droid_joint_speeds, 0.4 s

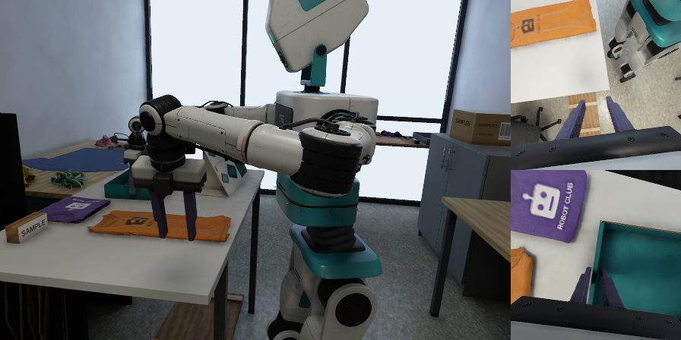R joints 86 41 -98 42 -85 75 13, 617 -447 37, 9 -1 -100, -20 -98 0, 24. L joints 95 64 -86 106 -71 89 -62, 415 255 163, -8 -27 -96, -96 28 0, 50. Torso joints 397. Base. Camera 377 981 480, -16 -96 -24, -99 15 4

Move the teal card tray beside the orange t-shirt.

[0.00, 0.00, 0.00, 0.00, 0.00, 0.00, 0.00, 0.86, 0.00, 0.00, 0.00, 0.00, 0.00, 0.00, 0.00, 0.61, 0.000, 0.000, 0.000, 0.000]
